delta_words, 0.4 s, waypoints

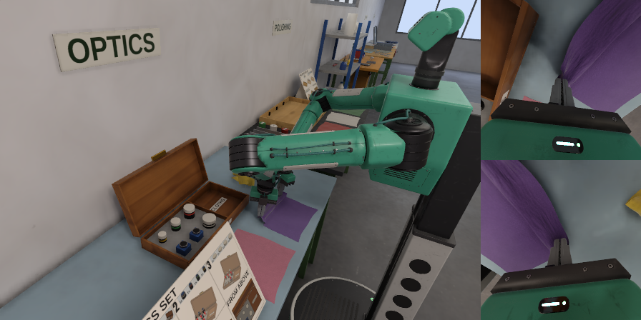R 236 790 1137, -6 100 2, -54 -5 84, 1. L 135 790 975, -4 100 3, 99 4 -12, 2. Base. Camera 829, 3 48 88, 100 -6 0

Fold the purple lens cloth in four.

R right 27 up 29 near 16 tipaway 2 tipleft 4 close 1 L right 26 up 29 near 17 tipaway 2 tipleft 4 close 2 B500500500
